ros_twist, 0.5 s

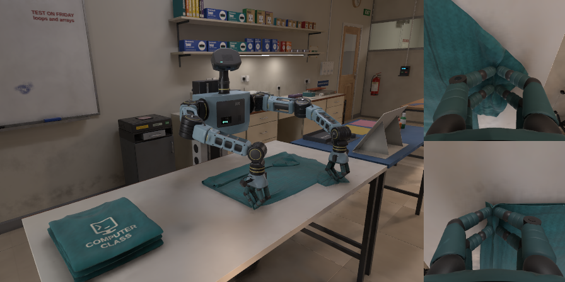R 572 -225 794, 0 0 -100, -99 -11 0, 1, tips 19 -10 127, 19 7 126, -19 8 127, -19 -9 127. L 612 266 793, 1 0 -100, 99 11 1, 0, tips 18 11 128, 19 -5 126, -19 -8 128, -19 9 127. Base. Camera 1314 -923 1346, -80 53 -27, 56 83 -3

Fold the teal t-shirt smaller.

right_twist: {linear: {x: -0.009, y: -0.001, z: -0.002}, angular: {x: 0.00, y: 0.00, z: 0.00}}
right_gripper: {position: 0.000}
right_thumb: {thumb_x: 0.000, thumb_y: 0.006, thumb_z: -0.001}
right_index: {index_x: 0.000, index_y: -0.005, index_z: -0.001}
right_middle: {middle_x: 0.000, middle_y: -0.004, middle_z: -0.002}
right_ring: {ring_x: 0.000, ring_y: 0.004, ring_z: -0.001}
left_twist: {linear: {x: -0.011, y: 0.000, z: -0.001}, angular: {x: 0.00, y: 0.00, z: 0.00}}
left_gripper: {position: 0.000}
left_thumb: {thumb_x: 0.000, thumb_y: -0.006, thumb_z: -0.001}
left_index: {index_x: 0.000, index_y: 0.004, index_z: -0.003}
left_middle: {middle_x: 0.000, middle_y: 0.005, middle_z: -0.002}
left_ring: {ring_x: 0.000, ring_y: -0.006, ring_z: -0.002}
cmd_vel: {linear: {x: 0.000, y: 0.000}, angular: {z: 0.000}}
